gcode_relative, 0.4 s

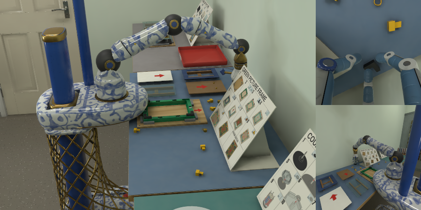R 679 2 70, 4 0 -100, 90 44 4, 30, tips 0 -23 146, 20 12 147, -19 11 146. Base. Camera 202 -1684 901, 4 89 -45, 100 -6 -4

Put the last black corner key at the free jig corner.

G91 G1 X38.8 Y-10.2 Z-26.5 A0.0 B-0.7 C-9.2 S30.0
